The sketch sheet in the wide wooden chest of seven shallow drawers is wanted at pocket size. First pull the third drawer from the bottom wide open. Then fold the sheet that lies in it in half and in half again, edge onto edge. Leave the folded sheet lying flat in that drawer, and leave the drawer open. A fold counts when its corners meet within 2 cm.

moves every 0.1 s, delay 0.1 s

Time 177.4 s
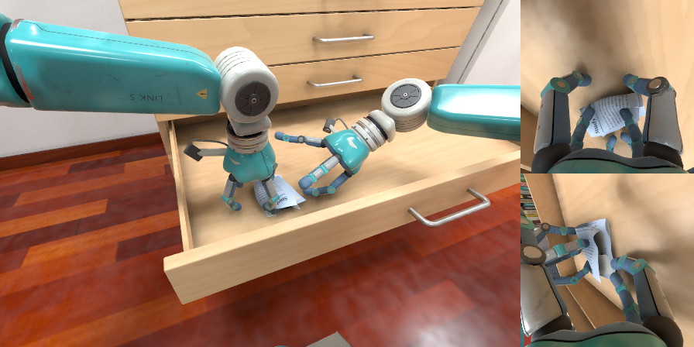C540 R519574332425564483560554441104t500398602i515500623m500515623r399500604e612521294 L495575328502599515429491570059t500536623i536500623m500464623r464500623e432505286

R498490501499498505500 L500501500497500502500
R497488501499498506500 L500502500496500502500
R496488502499498506500 L500502500496500502500r502500500
R497487502499498505500 L500502499497500502500
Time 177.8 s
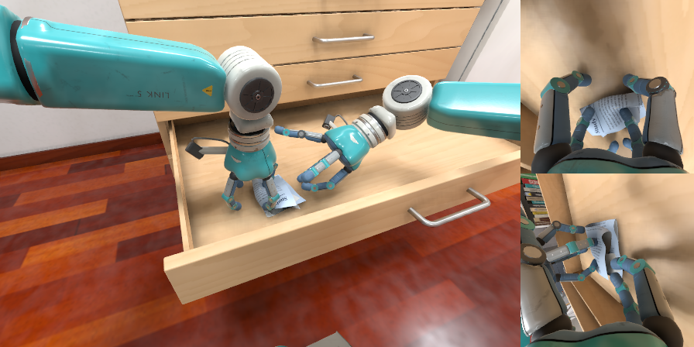C540 R518570332422560481558557442104t500398602i515500623m500515623r399500604e611521294 L495576328500599511430492571059t500536623i536500623m500464624r465500623e434504287

R497487502499498505500 L499502499497499502500
R497488502499498506500 L499503499498500502500r501500501
R497489502499498506500 L500503500498500502500
R498492501499498504500 Lm500499500
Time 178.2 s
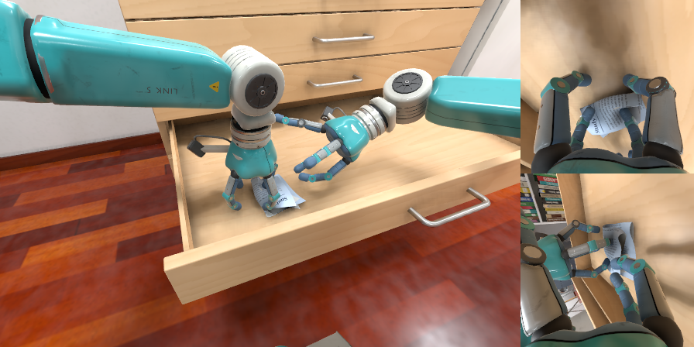C540 R516565333417552477554561442104t500398602i515500623m500515623r399500604e610522294 L495576328499600507430494571059t500536623i536500623m500464623r465500623e437504287

R499496500 L499502499r500500501
hold
L499502499r499500501
hold
Lr498500501
hold
R500500500 Lr498500500
hold
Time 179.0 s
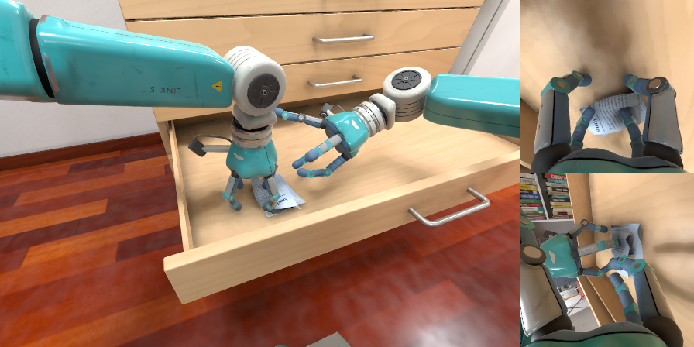C540 R516563333417550476554562443104t500398602i515500623m500515623r399500604e610523295 L495576328498600506429494571059t500536623i536500623m500463623r465500623e437504287

Lr497500500
hold
hold
Ri506500499m500506499
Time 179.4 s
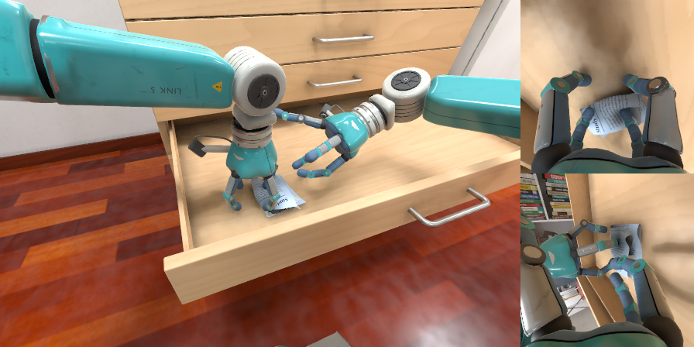C540 R516564333417550476554562443104t500398602i515500623m500515623r399500604e610523295 L495576328498600506429494571059t500536623i536500623m500463623r464500623e437504287

Ri507500500m500507500
Ri508500501m500508501 Lr498500501
Ri510500502m500510502
Ri510500501m500510501
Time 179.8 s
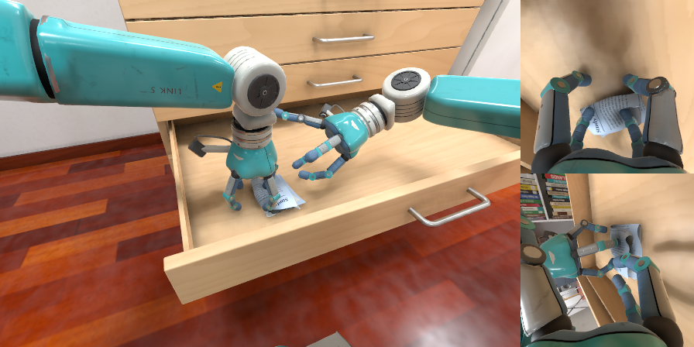C540 R516563333417550476554562443110t500398602i522500623m500521623r399500604e610523295 L495576328498600506429494571059t500536623i536500623m500463623r464500623e437504287

Ri510500501m500509501
Ri510500500m500509500
Ri510500500m500510500 Lm500500499r497500502
Ri510500500m500510500
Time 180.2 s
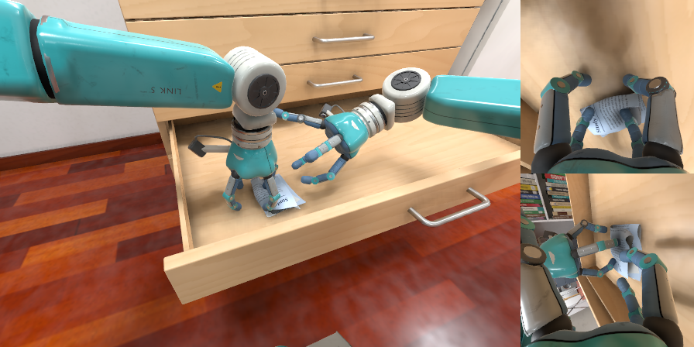C540 R516564333417550476554562443121t500398602i533500624m500532625r399500604e610523295 L495576328498600506429494571059t500536623i536500623m500463623r464500623e437504287

Ri510500500m500510500
Ri510500499m500510499 Lm500501500r497500501
Ri509500499m500510499
R499499499 Lm500501501
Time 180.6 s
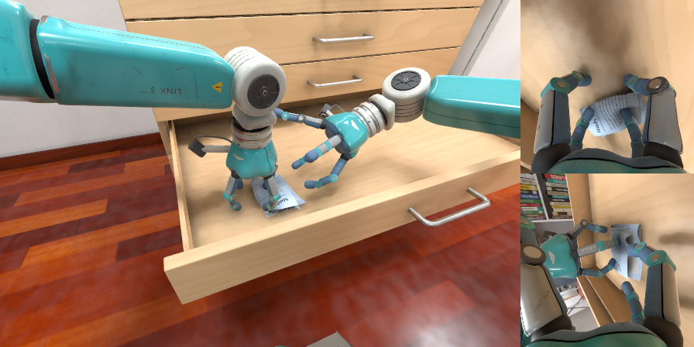C540 R516564333417550476554562443126t500398602i545500624m500544624r399500604e610523295 L495576328498600506429494571060t500536623i536500623m500463622r464500624e437504287

R493499498
R486498496
R482498495
R481499495500499500500 Lr497500500
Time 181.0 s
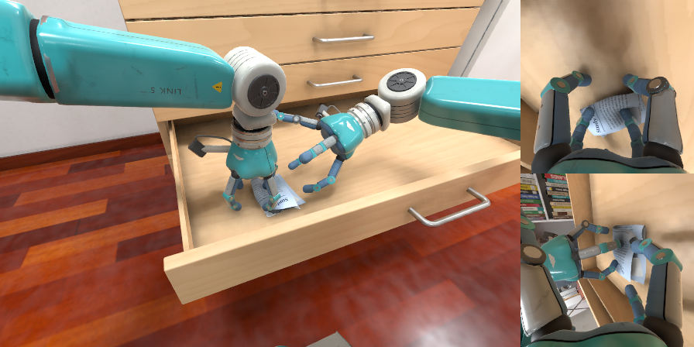C540 R512563332417550476554562443126t500398602i549500624m500549624r399500604e607524296 L495576328498600506429494571059t500536623i536500623m500463623r464500624e437504287

R484502496
R489503497500499500500
R494502498
hold
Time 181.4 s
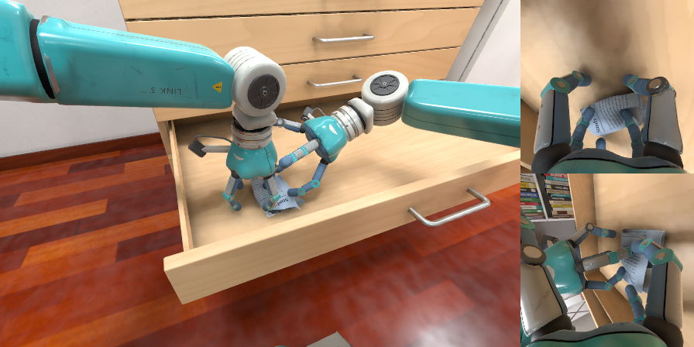C540 R506565331417550475554562444126t500398602i549500623m500549624r399500604e604526297 L495576328498600506429494571059t500536623i536500623m500463623r463500623e437504287

hold
hold
R502500498
R502501496
R501502497
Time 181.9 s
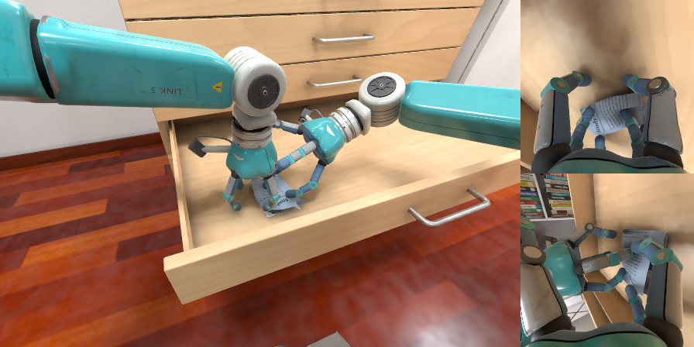C540 R506565330417550474555562444126t500398602i549500623m500549624r399500604e604526296 L495576328498600506429494571059t500536623i536500623m500464623r463500623e437504286

R500503498
R500504499
R500505501 Lm500501501
R499505501
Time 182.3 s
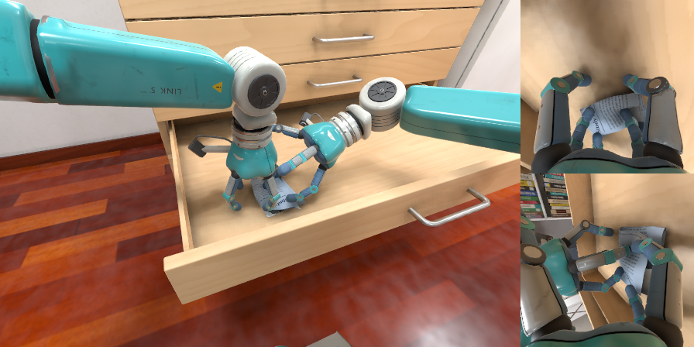C540 R506567330417550474555562444126t500398602i549500623m500549624r399500604e604527296 L495576328498600506429494571059t500536623i536500623m500464623r463500623e437504287

R499504501
R499504501
R498503501
R499502500
